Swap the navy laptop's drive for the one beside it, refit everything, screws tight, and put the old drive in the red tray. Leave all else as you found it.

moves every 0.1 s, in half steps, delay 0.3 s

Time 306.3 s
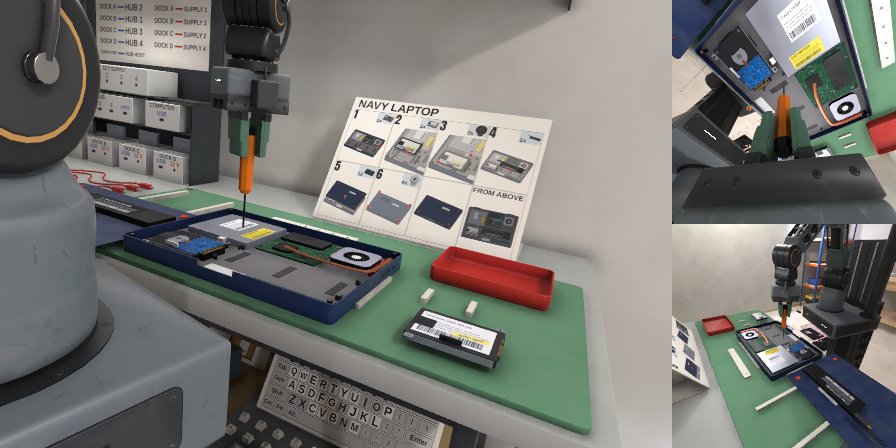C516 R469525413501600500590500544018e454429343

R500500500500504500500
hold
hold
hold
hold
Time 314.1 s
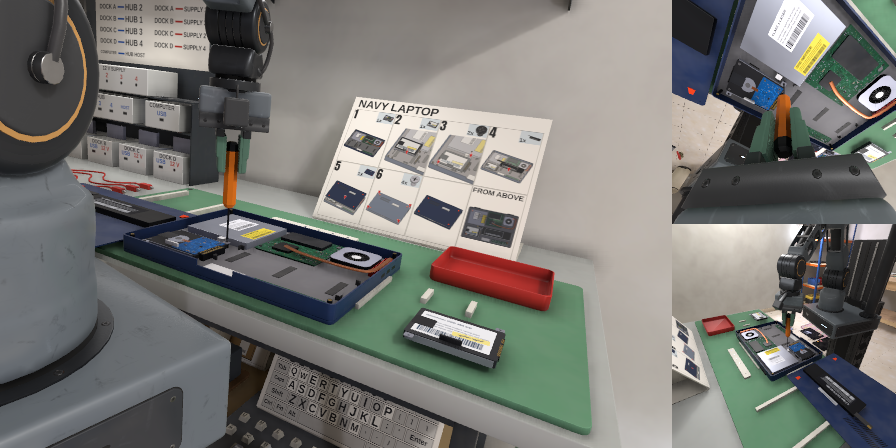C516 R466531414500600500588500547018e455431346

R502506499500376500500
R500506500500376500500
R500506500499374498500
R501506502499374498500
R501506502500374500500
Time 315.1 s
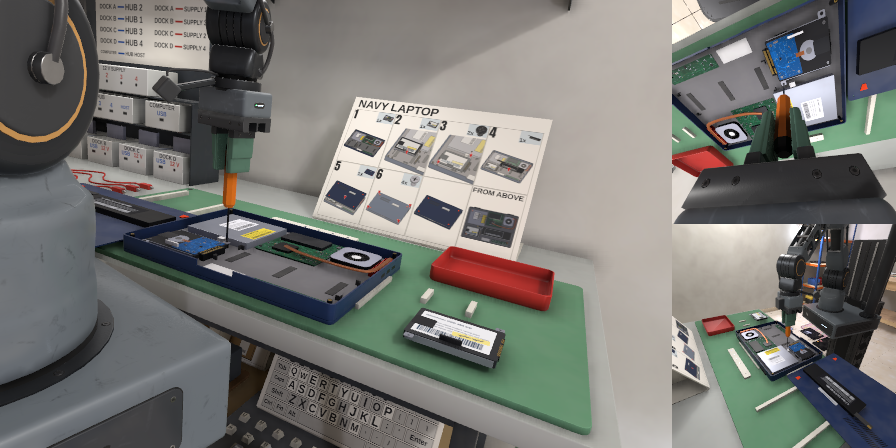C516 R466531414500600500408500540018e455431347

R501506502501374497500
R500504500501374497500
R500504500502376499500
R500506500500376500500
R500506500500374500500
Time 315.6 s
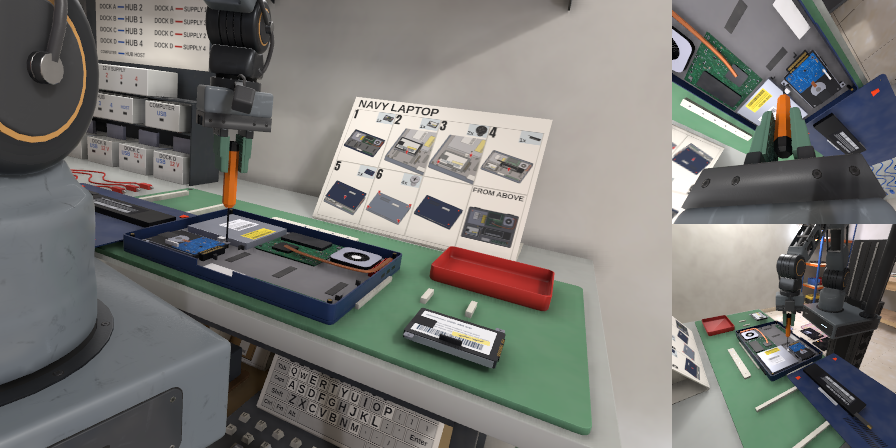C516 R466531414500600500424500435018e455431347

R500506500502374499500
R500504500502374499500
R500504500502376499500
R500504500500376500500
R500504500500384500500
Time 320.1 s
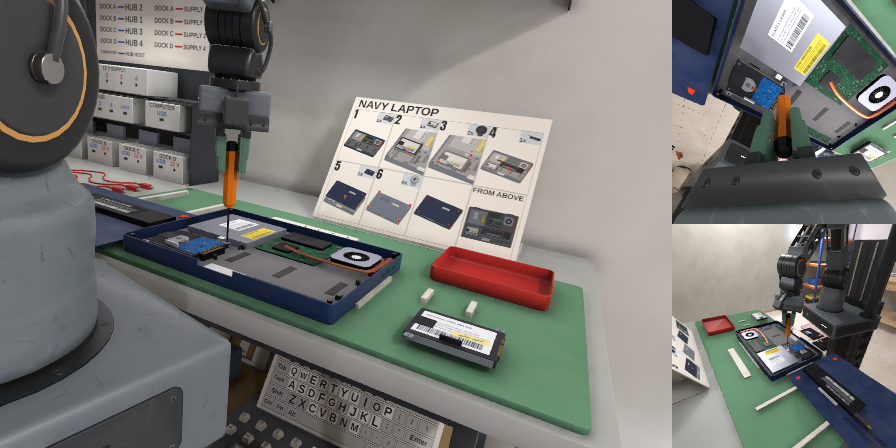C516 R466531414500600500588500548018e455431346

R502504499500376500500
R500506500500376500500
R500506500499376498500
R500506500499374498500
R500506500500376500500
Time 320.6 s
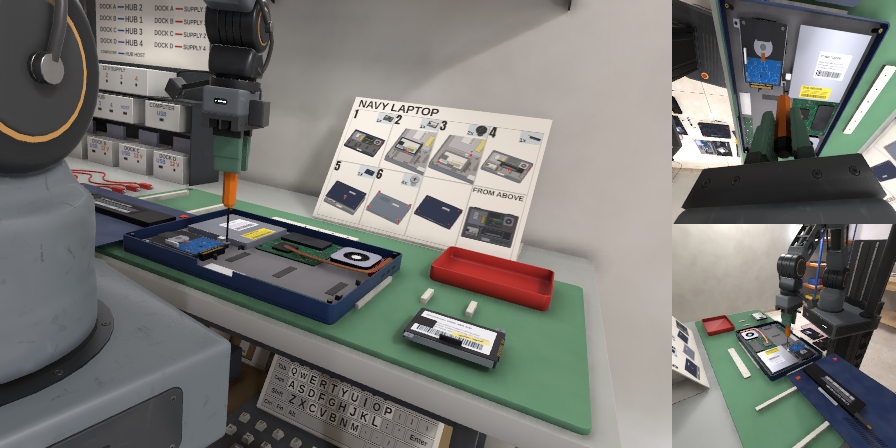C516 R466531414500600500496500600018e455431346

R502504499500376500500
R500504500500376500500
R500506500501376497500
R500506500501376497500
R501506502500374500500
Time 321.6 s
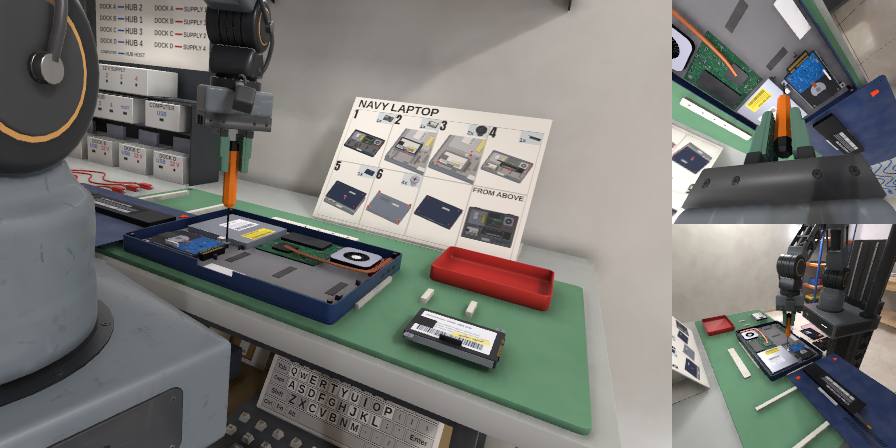C516 R466531414499600500418499443018e455431347

R500506500501376497500
R500506500501376497500
R500504500500376500500
R502504499500376500500
R500506500500384500500
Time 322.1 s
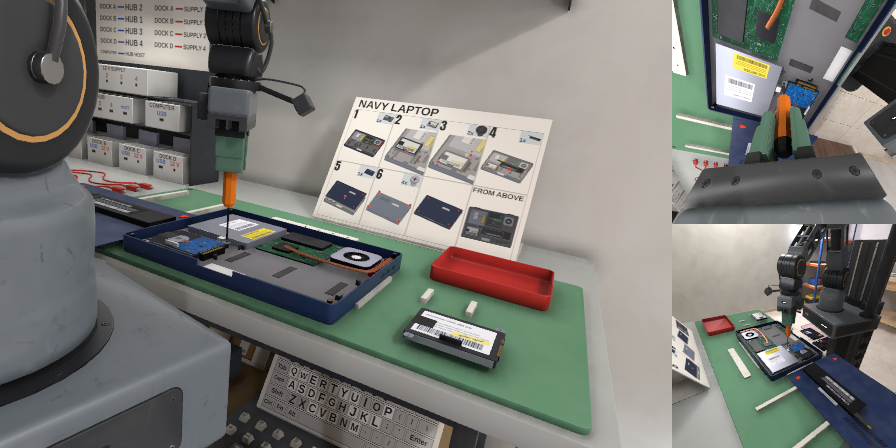C516 R466531414500600500526500403018e454431346

R500506500502424499500
R500506500500470500500
R501506502500494500500
hold
R500504500
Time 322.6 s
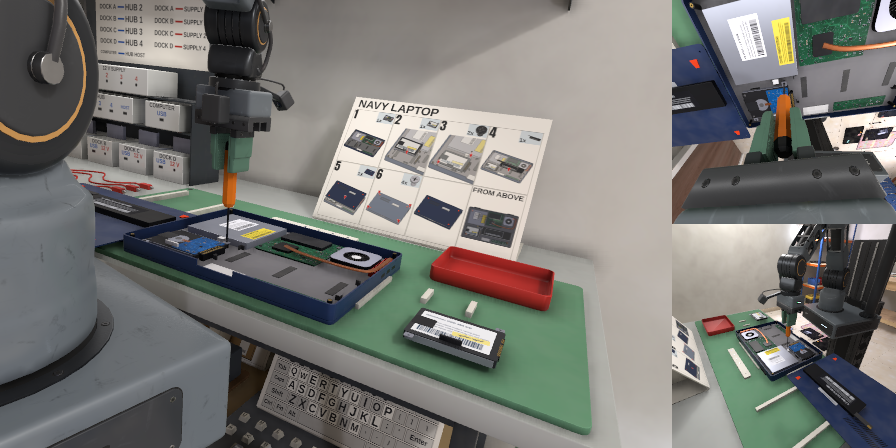C516 R466531414500600500591500459018e454431346

R502498499
R502494499500508500500
R500492500500550500500
R500496500500596500500
R500500500500618500500
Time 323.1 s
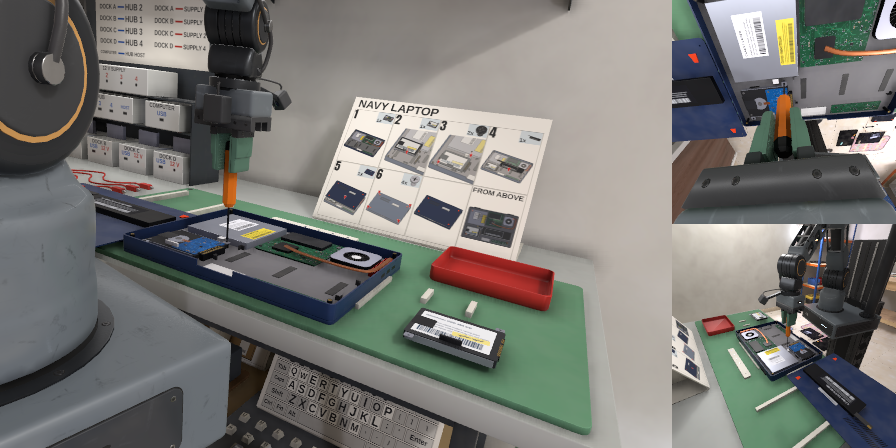C516 R466530414500600500591500458018e454431346

R500500500500622500500
R500500500500622500500
R500500500500622500500
R500500500501624502500
R500500500501624502500
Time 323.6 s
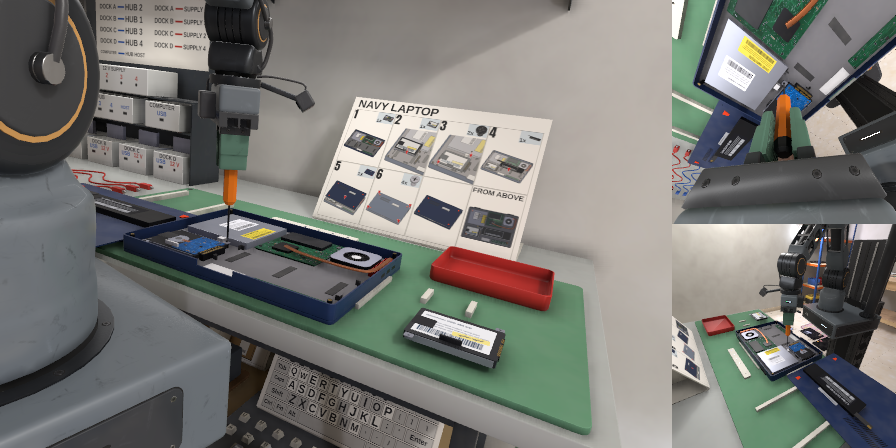C516 R466530414500600500514500401018e454431346

R500500500498624501500
R501500502498622501500
R501500502500622500500
R502500499500622500500
R499500498500624500500
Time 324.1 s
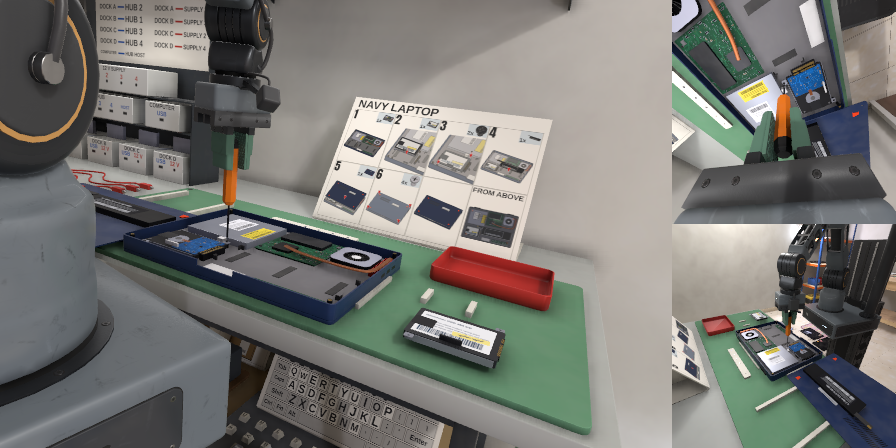C516 R466530414500600500417500444018e454431346

R500500500500624500500
R500498500501622502500
R502498499501622502500
R502500499500624500500
R500500500500624500500
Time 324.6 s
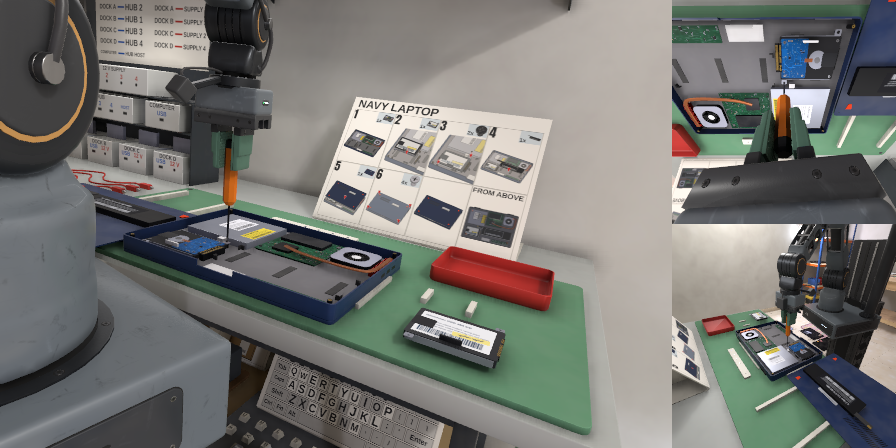C516 R466530414500600500409500541018e454431346

R498500501500622500500
R499500498500622500500
R499500498501624502500
R500500500501624502500
R500500500500624500500
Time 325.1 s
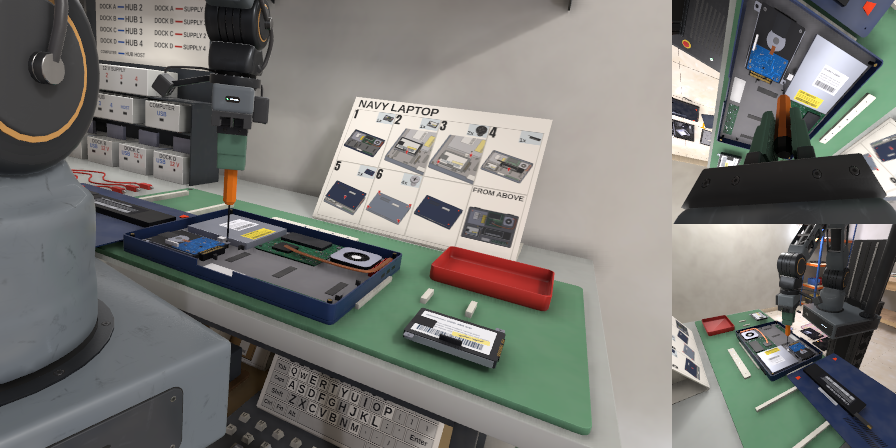C516 R466530414500600500507500600018e454431346

R500500500500624500500
R500500500500622500500
R500500500500614500500
R500504500500574500500
R500508500500520500500
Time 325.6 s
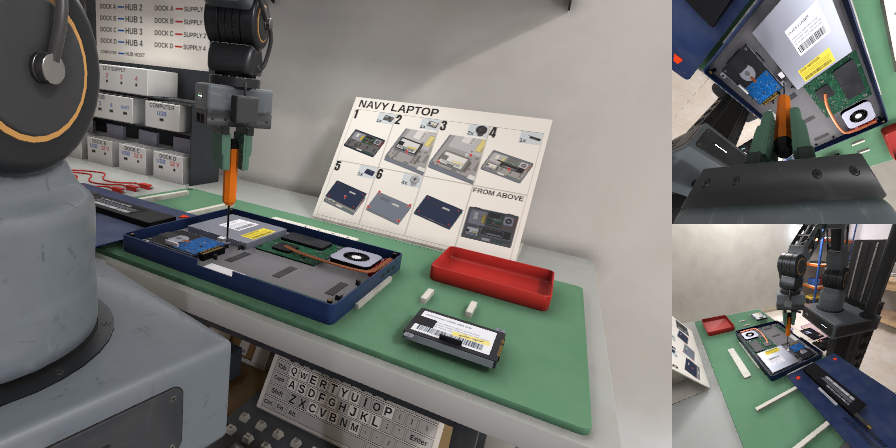C516 R466530414500600500593500536018e454431346

R500506500500454500500
R500504500500406500500
R500504500500382500500
R500506500500376500500
R502506499500374500500
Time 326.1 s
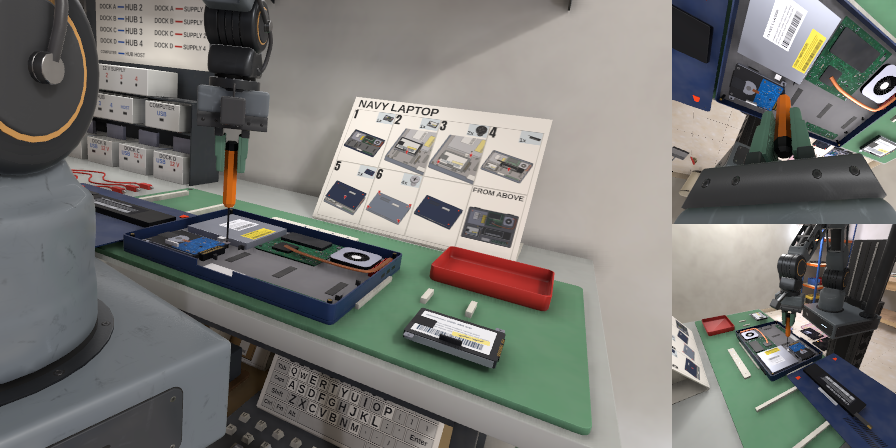C516 R466531414500600500593500537018e454431346

R502506499500374500500
R500506500500374500500
R500506500499376498500
R500506500499376498500
R500506500499374498500
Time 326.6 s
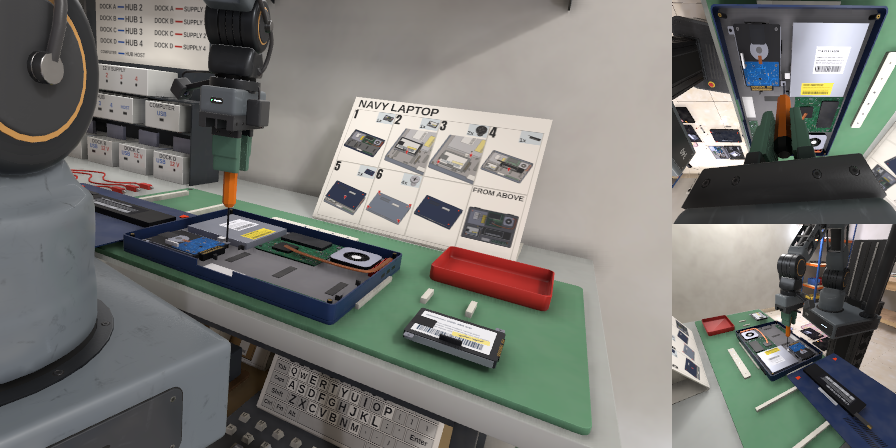C516 R466531414500600500507500600018e455431346

R501506502500374500500
R501506502500374500500
R500506500500376500500
R500506500502376499500
R500506500502374499500
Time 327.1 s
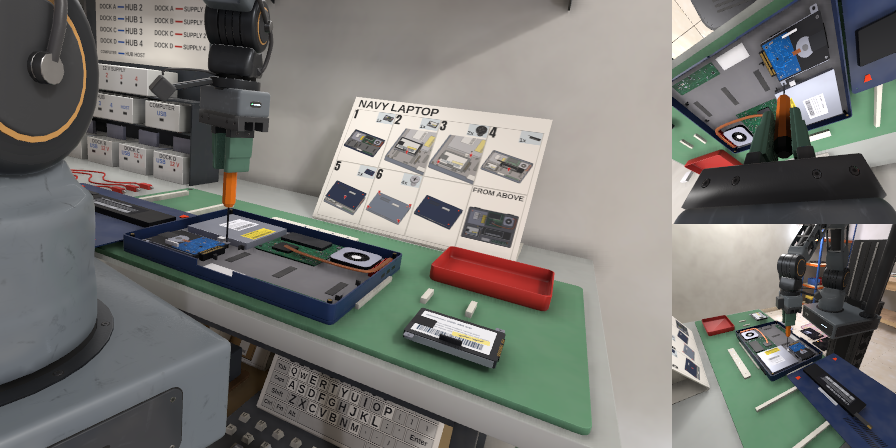C516 R466531414500600500413500550018e455431347

R500506500499374498500
R501506502499374498500
R500506500502376499500
R500506500502376499500
R500506500502374499500
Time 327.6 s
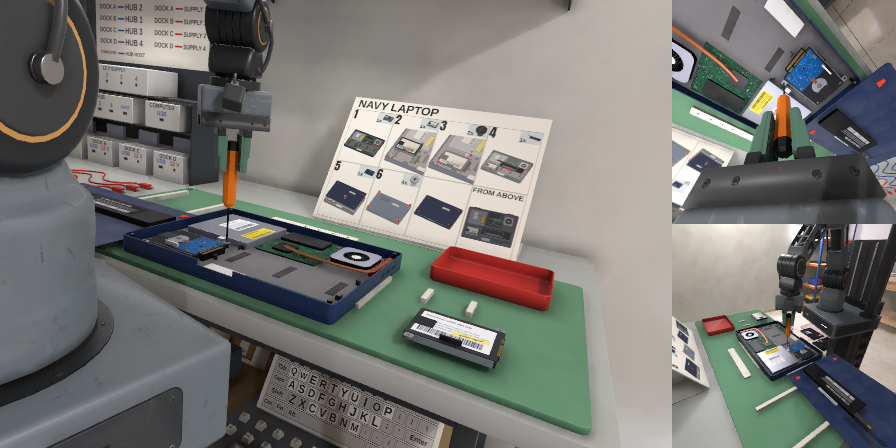C516 R466531414500600499418500443018e455431347

R501506502499374498500
R500506500500376500500
R500506500502376499500
R500506500502374499500
R500506500502374499500
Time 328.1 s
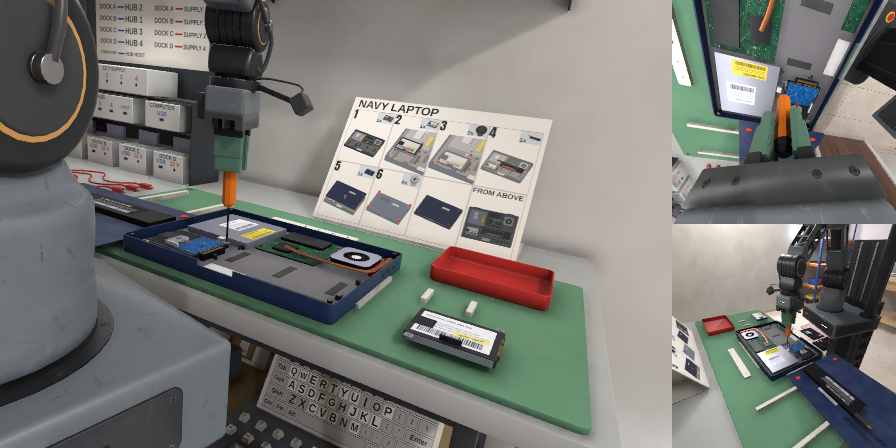C516 R466531414500600499515499401018e455431347

R500506500500384500500
R500506500500424500500
hold
hold
hold
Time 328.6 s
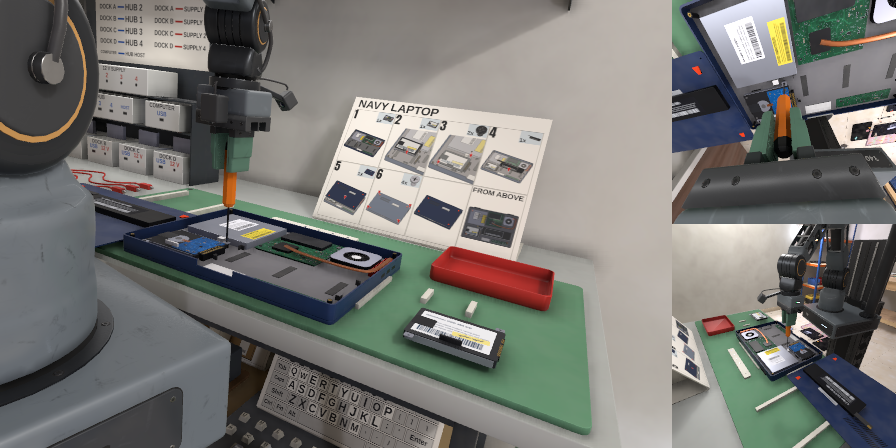C516 R466531414500600500590500457018e454431346

R502500499
R502494499500506500500
R500492500500548500500
R500494500500594500500
R500500500500618500500
R500500500500624500500
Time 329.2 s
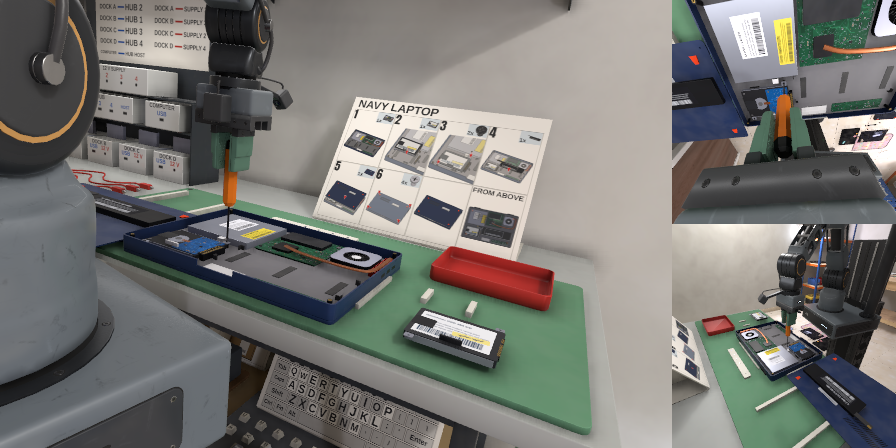C516 R466530414500600500589500454018e454431346

R500500500500624500500
R500500500500622500500
R501500502500622500500
R500500500500622500500
R500500500501624502500
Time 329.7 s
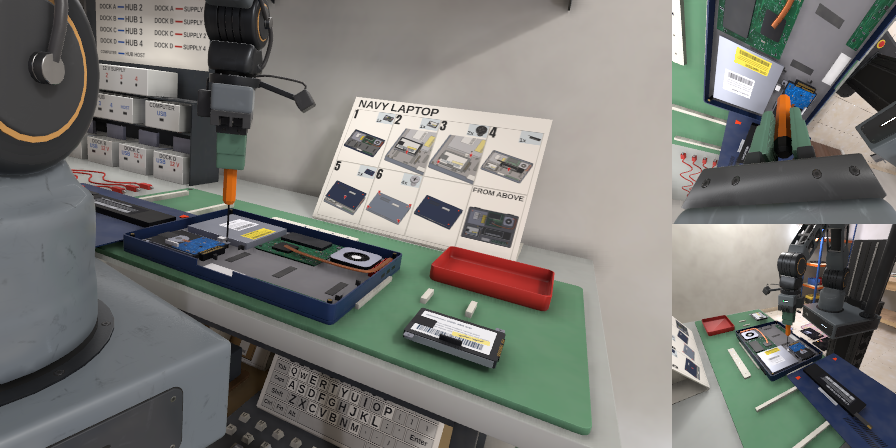C516 R466530414500600500503500400018e454430346

R500500500501624502500
R502500499498622501500
R500500500498622501500
R500500500500624500500
R500500500500616500500
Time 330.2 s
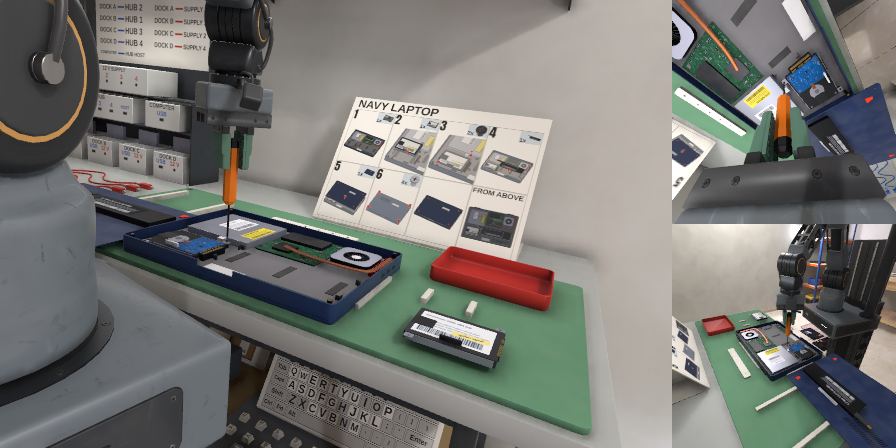C516 R466530414500600500407500464018e454431346

R500504500500574500500
R500508500500520500500
R500508500500454500500
R500504500500404500500
R500504500500382500500
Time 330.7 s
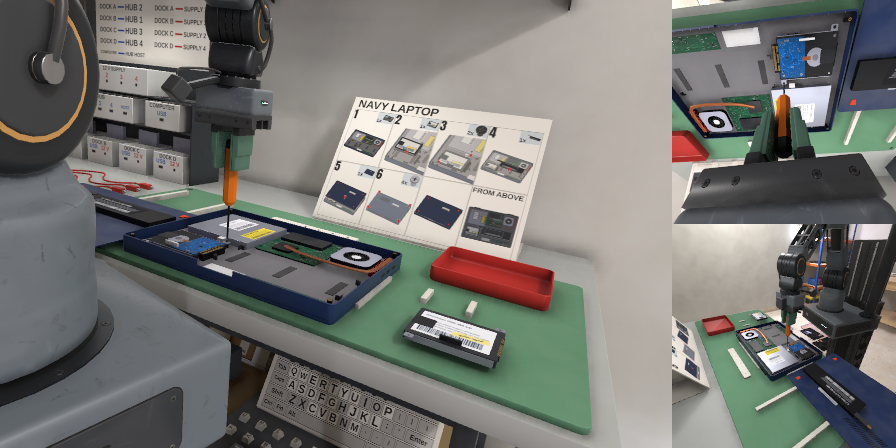C516 R466531414500600500408500538018e455431346

R500506500500376500500
R500506500500376500500
R500506500500374500500
R500506500500374500500
R500506500502374499500
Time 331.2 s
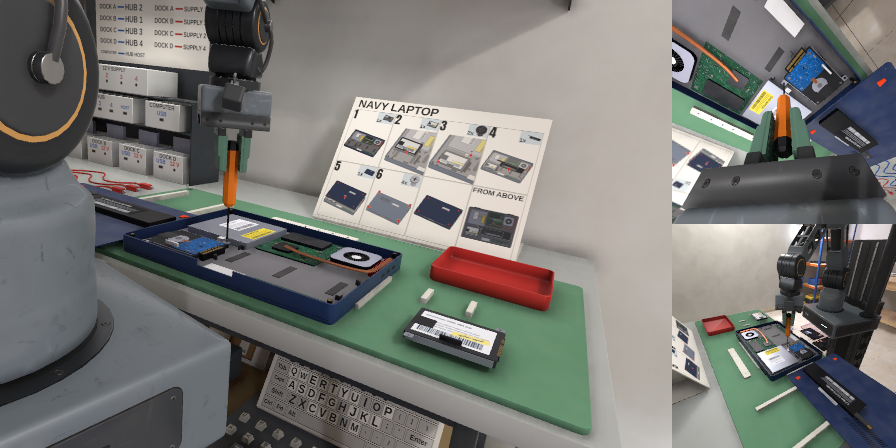C516 R466531414500600500417500444018e455431347

R500506500502376499500
R500506500502376499500
R500506500500374500500
R500506500500374500500
R500506500502374499500
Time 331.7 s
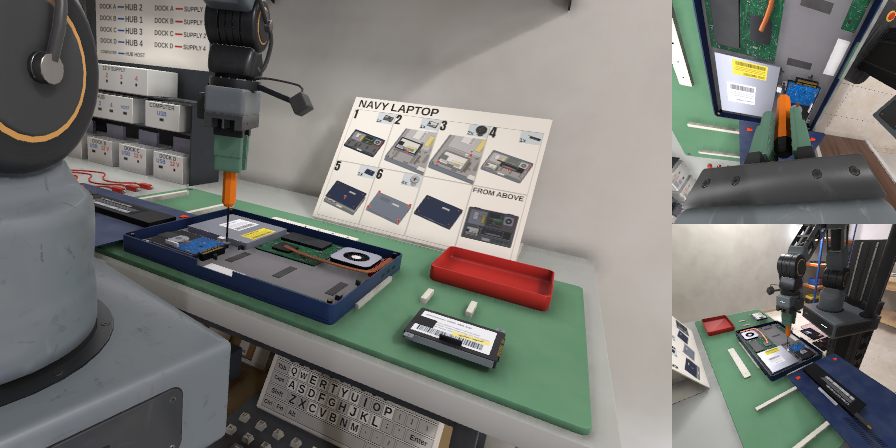C516 R466531414500600500514500401018e455431346

R502504499502382499500
R502502499500424500500
R500498500
R500496500
R500494500
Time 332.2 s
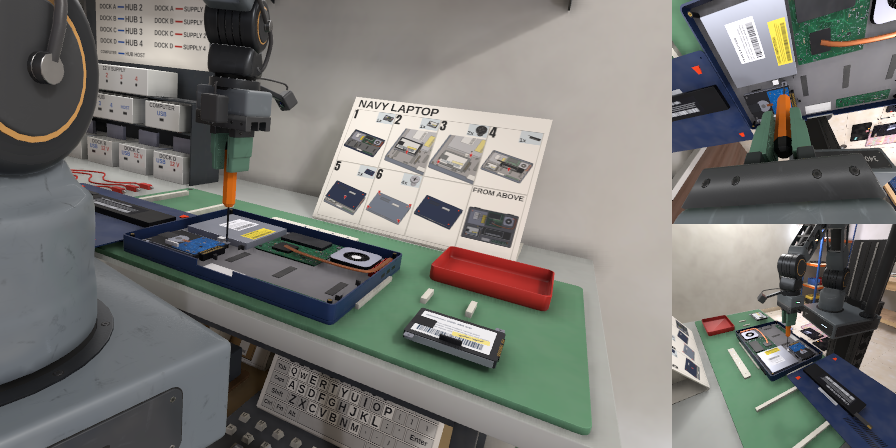C516 R466531414500600500591500457018e455431346

R500494500
R500492500
R500490500
R500488500
hold
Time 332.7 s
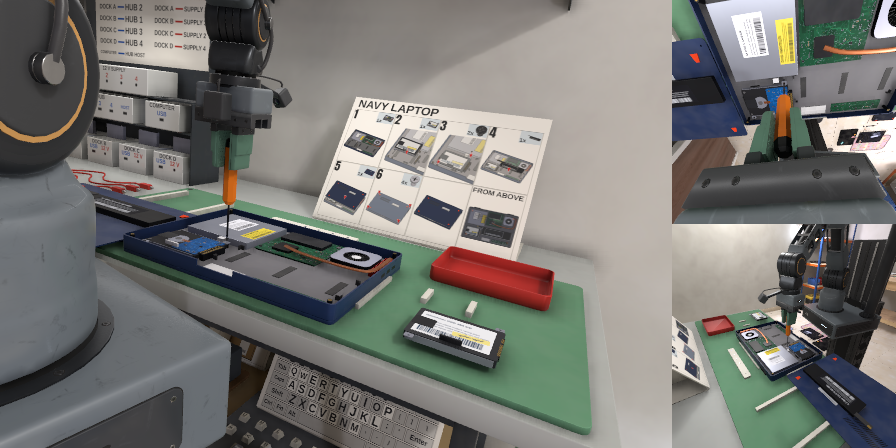C516 R466529414500600500591500459018e454430346

R500496500
hold
hold
R510486517500540500500
R521476541500582500500
R534480570500602500500
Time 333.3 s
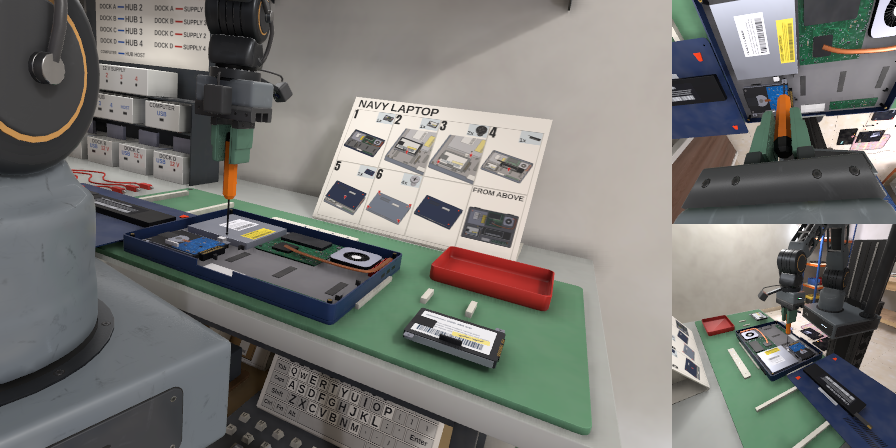C516 R466528414500600500591500459018e454430345

R542494591500602500500
R548500602500602500500
R548500603500602500500
R548500603502602499500
R548502599502602499500
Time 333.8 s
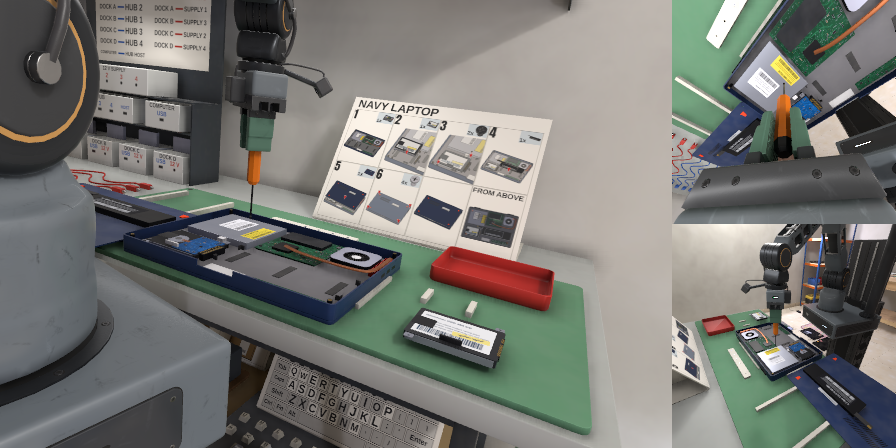C516 R475524432500600499530499405018e459438358

R541512587502602499500
R533524567502602499500
R521530541500602500500
R509530520501596502500
R502518508502562499500
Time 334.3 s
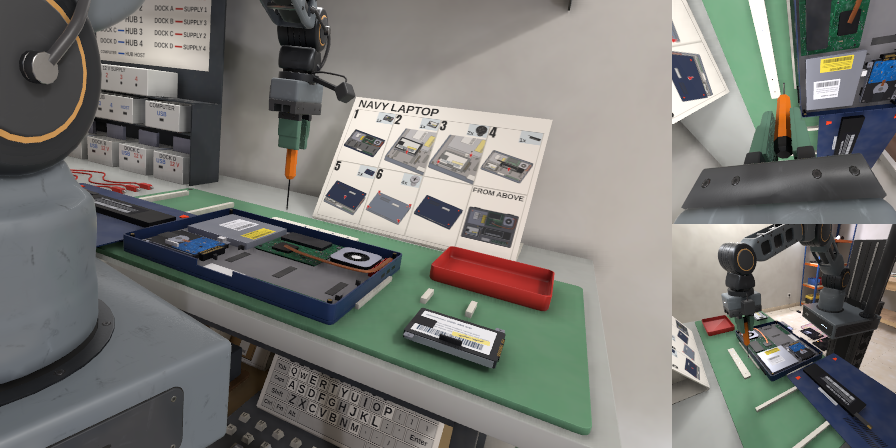C516 R486527456500600499442500419018e465458376

R501506502502524499500
hold
hold
hold
hold
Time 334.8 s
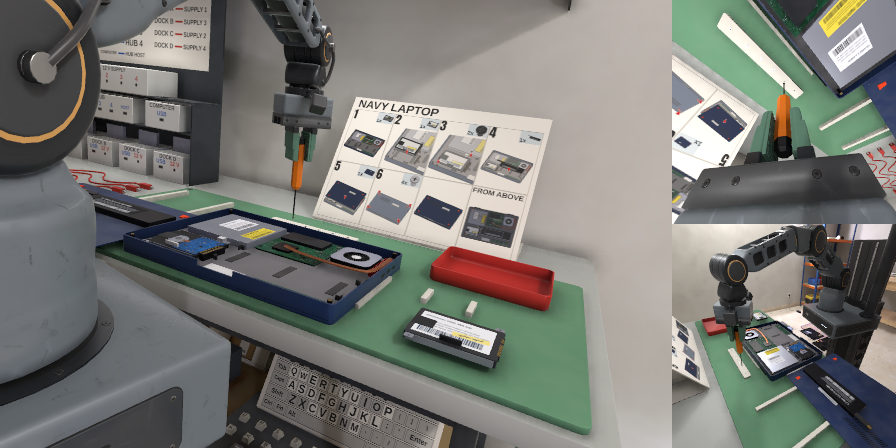C516 R488531458500600500411500454018e466463378

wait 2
R499504498
R497510499
R498510501
R501510502
R500506500
R500506500
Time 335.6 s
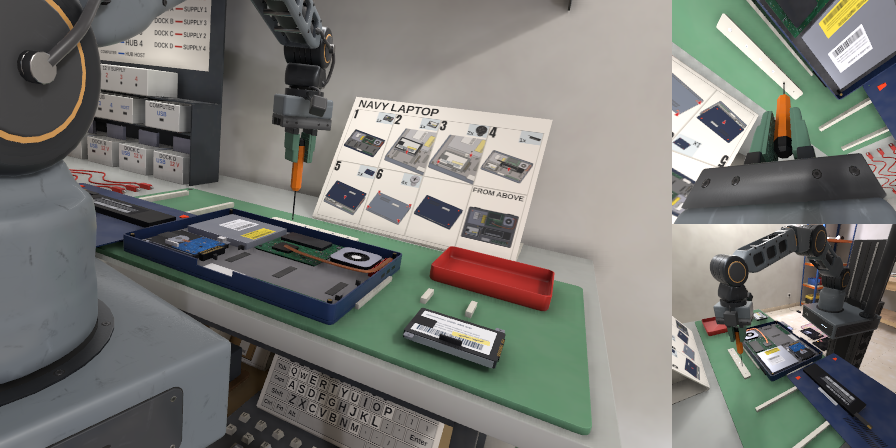C516 R487532458500600500411500453018e466463378

R500502500
hold
hold
R500502500
R500504500
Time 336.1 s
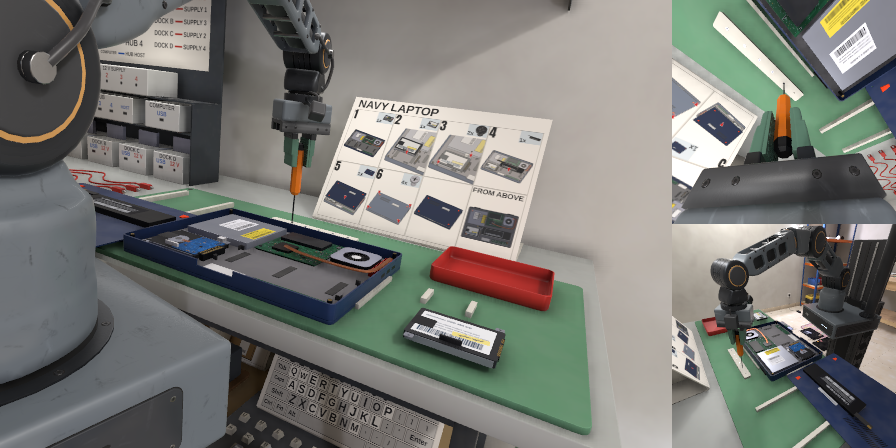C516 R487533458500600500412500453018e466463379

hold
hold
R499500498
R497498499
R495498498
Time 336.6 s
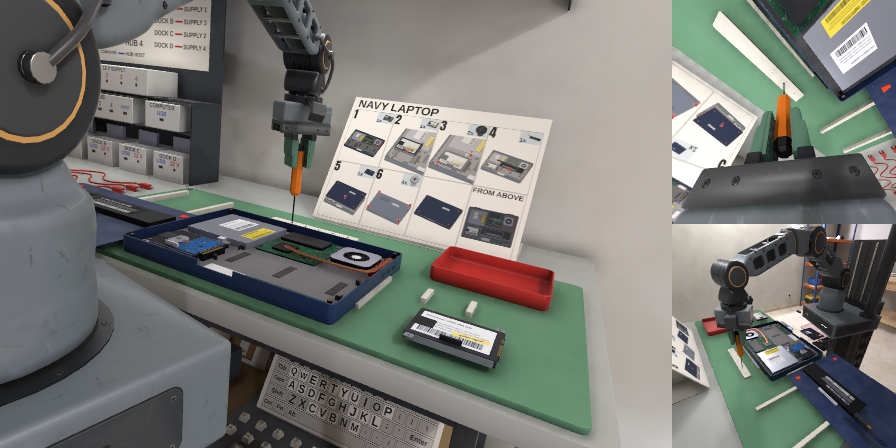C516 R488534458500600500412500453018e466463379

R492498498
R491500496
R491498496
R492492498
R492484498500508500500
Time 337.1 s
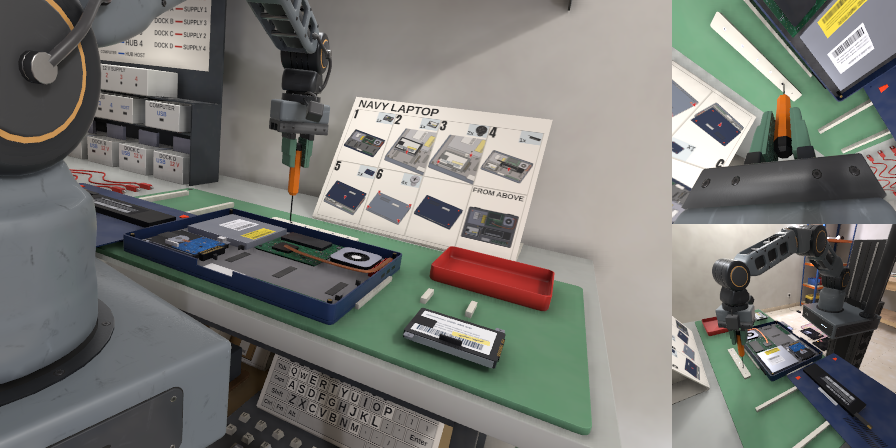C516 R486534458500600500412500453018e465462378

R488468491498546501500
R481454478498588501500
R461458455500608500500
R442476434500612500500
R431490422500614500500
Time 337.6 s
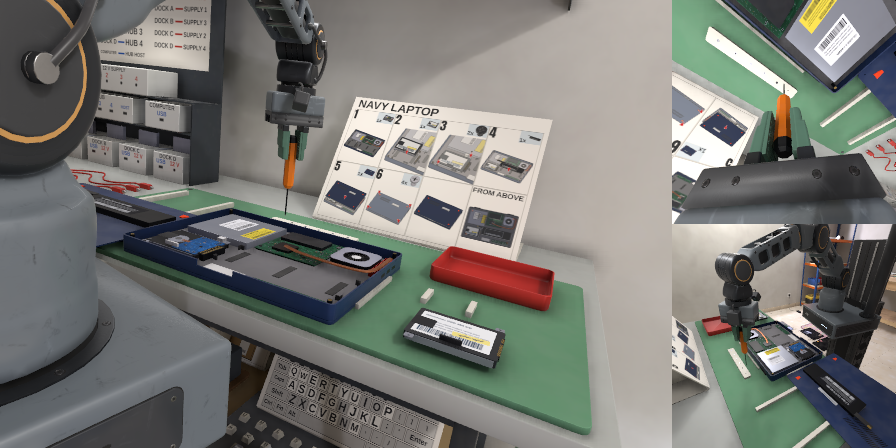C516 R483528456500600500401500484018e464457376

R430496420499614503500
R430498420499614503500
R429500418498614501500
R427500419498612501500
R427500419498612501500
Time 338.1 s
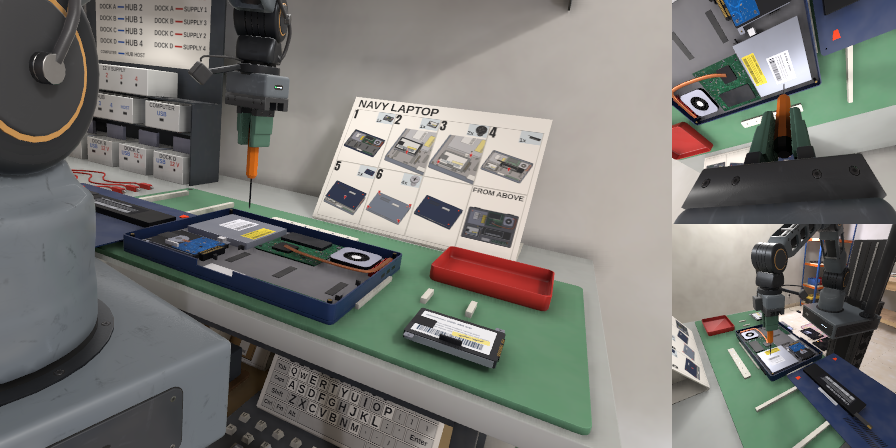C516 R466524437500600500435500576018e455439360

R429500418498614501500
R430500420500614500500
R437502428501614502500
R445506439499614503500
R463516459499614503500
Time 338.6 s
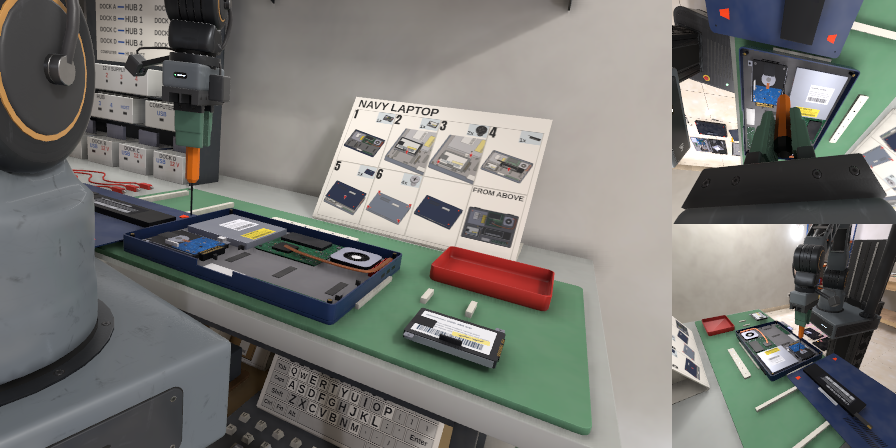C516 R447524415501600500532500595018e448429343

R478524478498606501500
R492518493498568501500
hold
hold
hold
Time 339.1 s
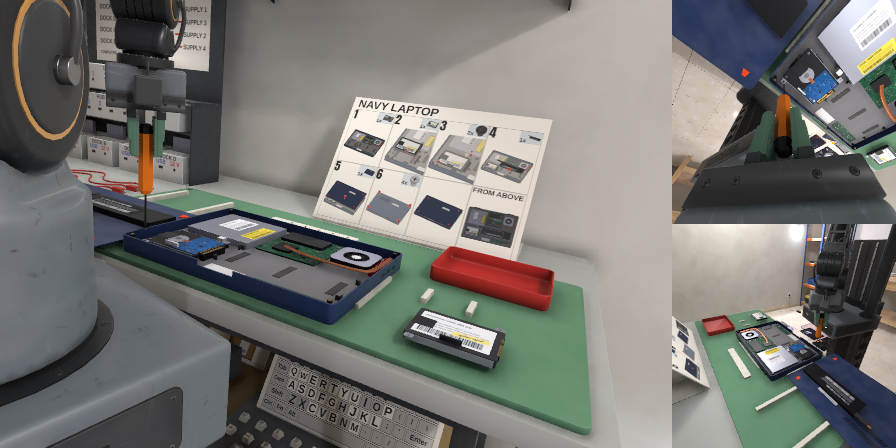C516 R438528406500600500594500533018e446427338

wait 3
R502506499
R502512499
R502512499
R500510500
R500508500
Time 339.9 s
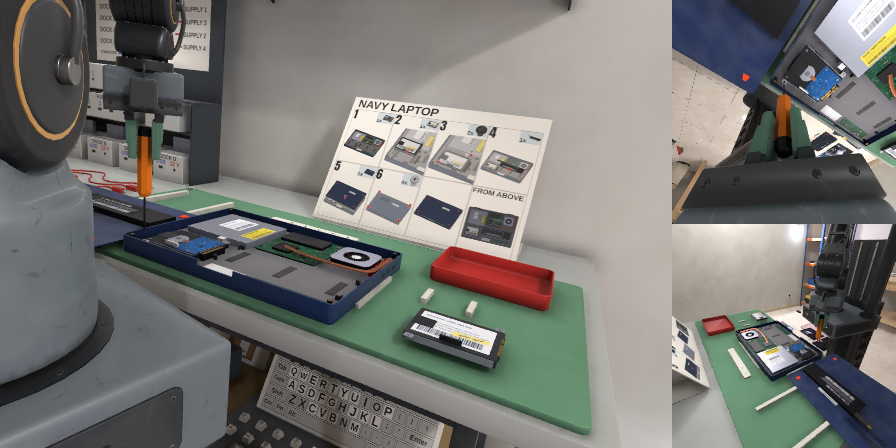C516 R438529406500600500595500532018e446428339

R500506500502492499500
R500502500502452499500
R500504500500406500500
R500504500500382500500
R500504500500376500500
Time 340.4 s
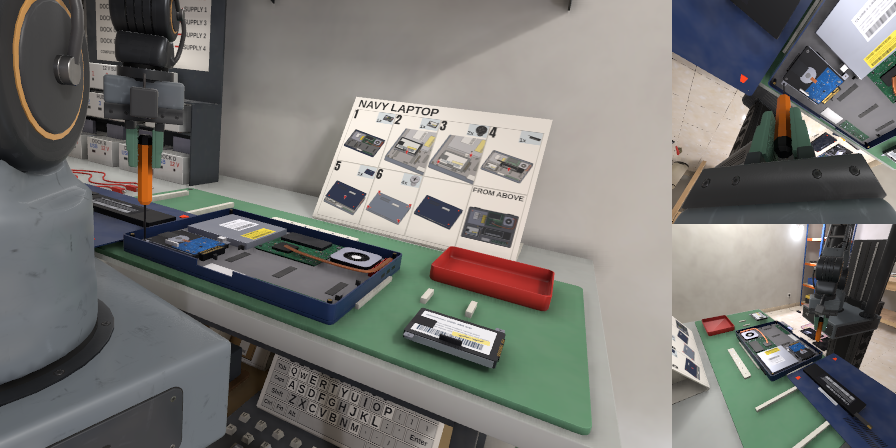C516 R438531406500600500593500538018e446428340

R500506500502376499500
R502506499500376500500
R502506499500374500500
R500506500500374500500
R500506500501376497500
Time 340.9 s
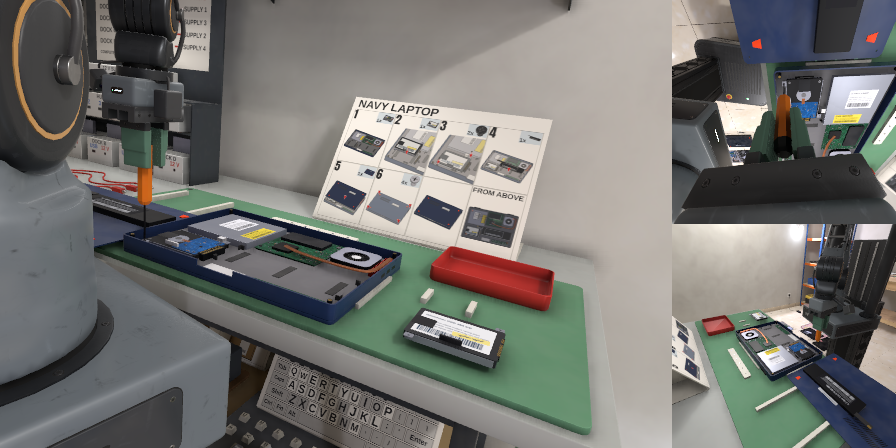C516 R438531406500600500513500599018e446428340

R500506500501376497500
R502506499500376500500
R502506499500376500500
R500506500500376500500
R500506500501374497500
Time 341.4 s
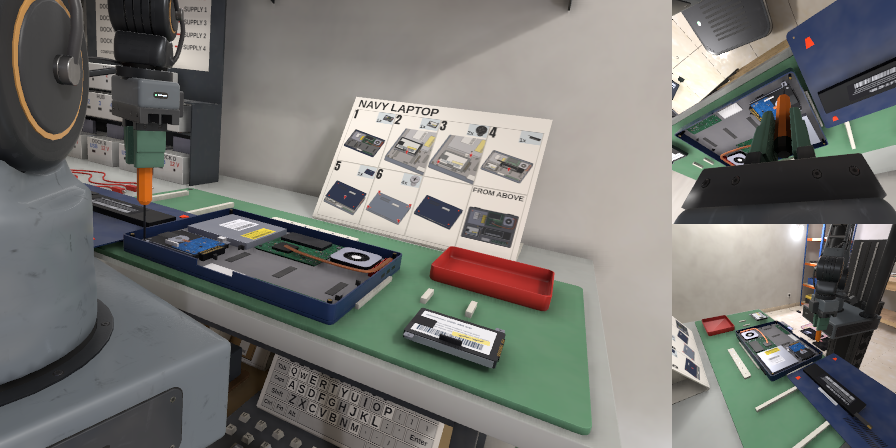C516 R438531406500600500416500554018e446428340

R500506500501376497500
R502506499502376499500
R503506501500376500500
R501506502499376498500
R500506500501376497500
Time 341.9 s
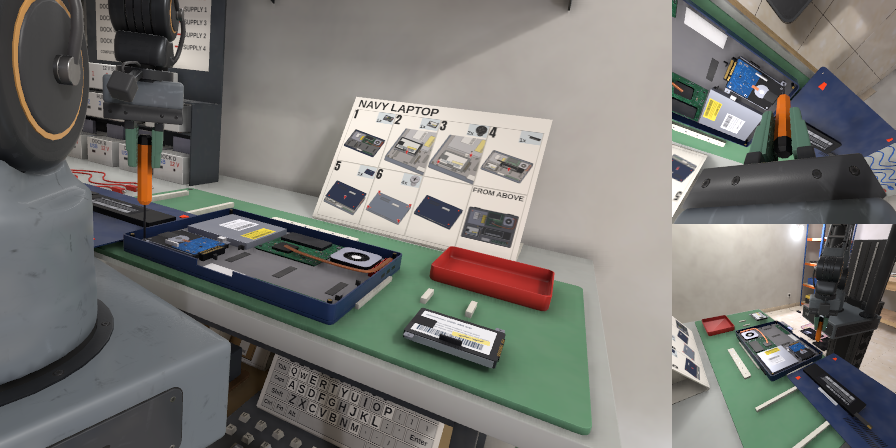C516 R438531406500600500414500448018e446428340

R500506500502374499500
R502506499502374499500
R500506500502376499500
R500506500502376499500
R500506500502376499500
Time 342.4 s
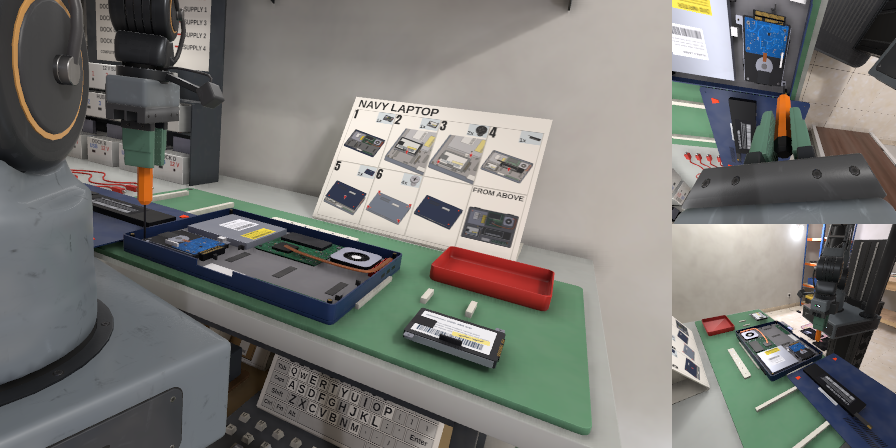C516 R438531406500600500510500400018e446428340

R500506500500376500500
R500506500500384500500
R500506500500424500500
hold
hold
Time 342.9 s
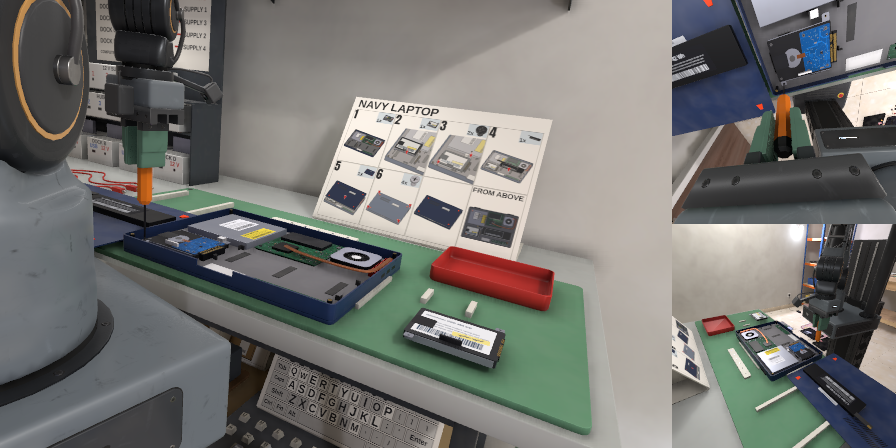C516 R438531406500600500594500465018e446428340

hold
R500500500
R500494500500508500500
R500492500500548500500
R500494500500594500500
R500500500500618500500
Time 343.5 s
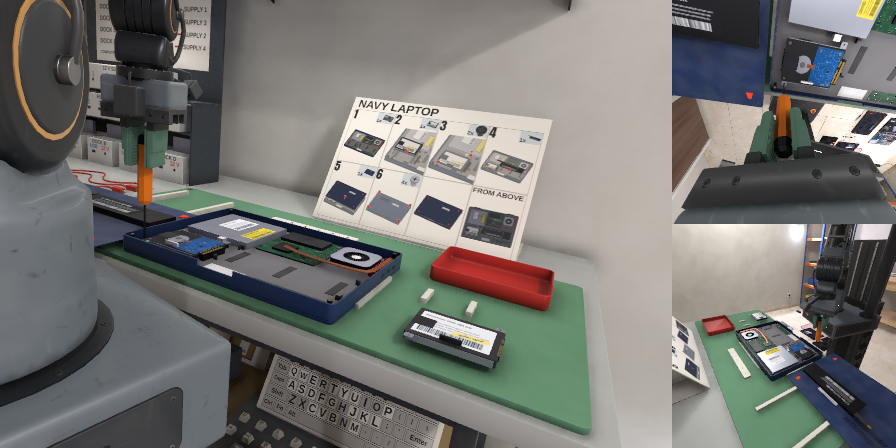C516 R438531406500600500599500486018e446428340

R501500502500622500500
R502500499500622500500
R502500499500622500500
R500500500500624500500
R500500500498624501500
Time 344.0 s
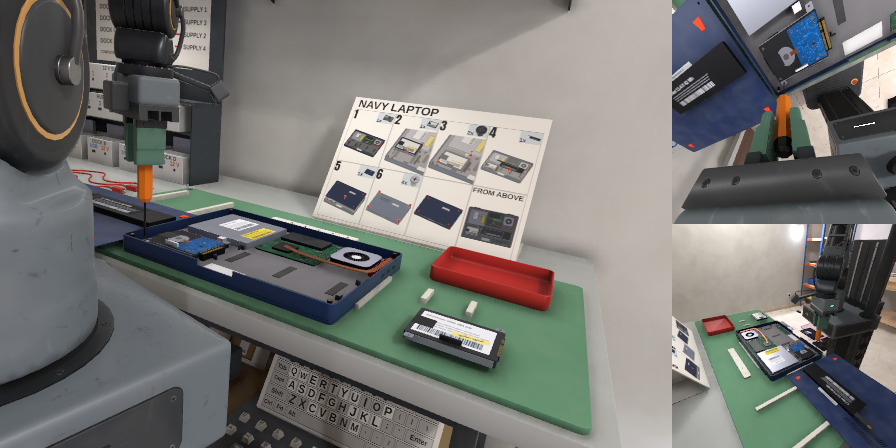C516 R438530406500600500551500414018e446428339

R500500500498622501500
R500500500500622500500
R500500500500624500500
R500500500500624500500
R500500500500624500500
